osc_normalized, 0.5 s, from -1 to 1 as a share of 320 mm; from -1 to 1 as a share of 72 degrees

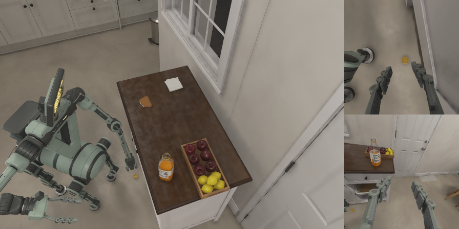R 553 -396 1174, 80 37 -47, 42 -91 0, 60. L 367 220 190, -11 13 -99, 75 67 0, 56. Camera 1017 -536 2226, -22 56 -80, 93 37 1

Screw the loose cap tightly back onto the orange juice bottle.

[0.000, 0.000, 0.000, 0.000, 0.000, 0.000, -0.03, 0.033, 0.023, 0.006, -0.048, -0.039, -0.007, 0.03]
